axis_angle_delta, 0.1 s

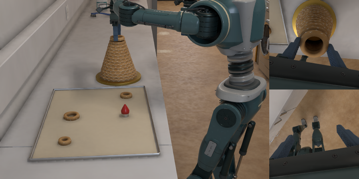R 314 -161 222, 0 0 -100, 0 -100 0, 110. L 570 98 213, 0 1 -100, 45 -89 -1, 67. Base. Camera -583 1612 689, 53 -76 -37, -82 -57 -1

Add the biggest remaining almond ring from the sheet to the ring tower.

right position: 0.0 0.0 0.0
left position: 0.0 0.0 -0.4; gripper: 6.5
base: 0.0 0.0 0.0
